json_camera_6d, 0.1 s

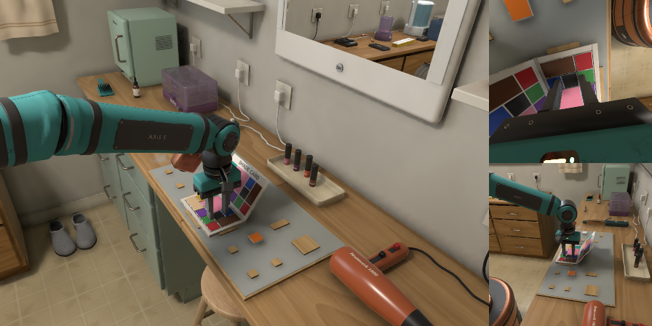R -69 125 982, -3 85 53, -84 26 -47, 33. Base. Camera 663, 3 -85 -53
{"arm": {"position": [-0.069, 0.125, 0.982], "rotation": [0.534, 0.464, -0.707, -0.845, 0.262, -0.467], "gripper": 0.033}, "base": [0.000, 0.000, 0.000]}

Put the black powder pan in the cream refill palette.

{"arm": {"position": [-0.069, 0.106, 0.968], "rotation": [0.534, 0.463, -0.707, -0.845, 0.261, -0.467], "gripper": 0.073}, "base": [0.000, 0.000, 0.000]}
